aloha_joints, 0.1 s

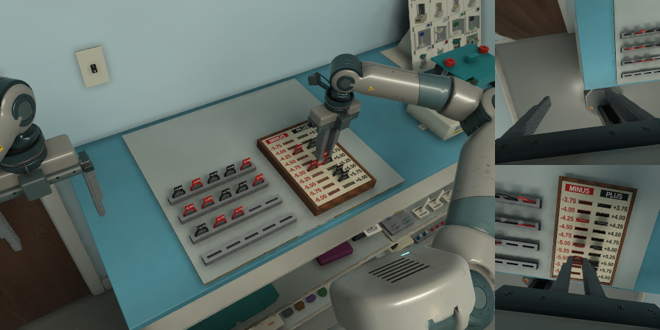R joints 118 57 -104 108 -72 95 -129, 544 -345 131, 0 0 -100, -1 -100 0, 23. L joints 151 45 -122 97 -50 101 -136, 501 318 328, 0 0 -100, 0 -100 0, 128. Torso joints 619. Base. Camera 21 271 917, 55 -38 -74, -52 -85 5
[2.627, 0.792, -2.133, 1.692, -0.864, 1.758, -2.382, 1.00, 2.068, 0.994, -1.810, 1.886, -1.261, 1.661, -2.257, 0.18, 0.619, 0.000, 0.000, 0.000]

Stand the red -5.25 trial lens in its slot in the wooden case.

[2.628, 0.792, -2.133, 1.691, -0.864, 1.758, -2.382, 1.00, 2.049, 0.998, -1.815, 1.894, -1.278, 1.643, -2.256, 0.00, 0.618, 0.000, 0.000, 0.000]
